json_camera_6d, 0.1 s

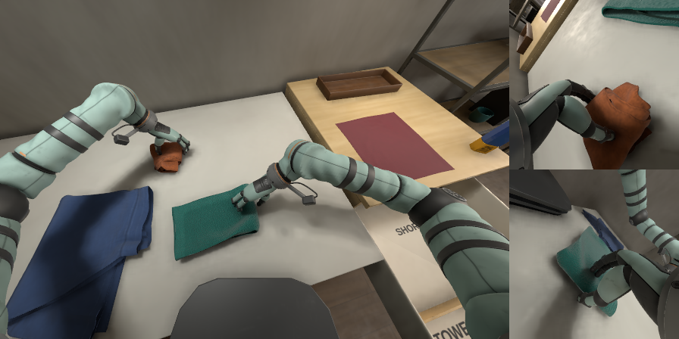R -12 99 471, -20 58 79, -94 11 -32, 44, tips 12 11 104, 17 68 105, 3 68 105. L -274 -59 568, -24 57 78, -94 8 -34, 62, tips 13 -2 104, 17 -77 106, 3 -77 105. Base. Head 0 42. Camera 1232, 0 -54 -84
{"right": {"position": [-0.012, 0.099, 0.471], "rotation": [0.276, 0.809, -0.519, -0.940, 0.113, -0.323], "gripper": 0.044, "thumb": [0.012, 0.011, 0.104], "index": [0.017, 0.068, 0.105], "middle": [0.003, 0.068, 0.105]}, "left": {"position": [-0.274, -0.059, 0.568], "rotation": [0.260, 0.816, -0.517, -0.936, 0.081, -0.343], "gripper": 0.062, "thumb": [0.013, -0.002, 0.104], "index": [0.017, -0.077, 0.106], "middle": [0.003, -0.077, 0.105]}, "base": [0.000, 0.000, 0.000], "head": [-0.001, 0.732]}

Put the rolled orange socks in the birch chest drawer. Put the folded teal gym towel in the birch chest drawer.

{"right": {"position": [-0.013, 0.100, 0.474], "rotation": [0.276, 0.811, -0.515, -0.941, 0.120, -0.315], "gripper": 0.039, "thumb": [0.012, 0.016, 0.104], "index": [0.017, 0.063, 0.105], "middle": [0.003, 0.063, 0.105]}, "left": {"position": [-0.275, -0.057, 0.569], "rotation": [0.260, 0.816, -0.517, -0.937, 0.082, -0.341], "gripper": 0.055, "thumb": [0.013, -0.008, 0.104], "index": [0.017, -0.073, 0.106], "middle": [0.003, -0.072, 0.105]}, "base": [0.000, 0.000, 0.000], "head": [-0.001, 0.732]}
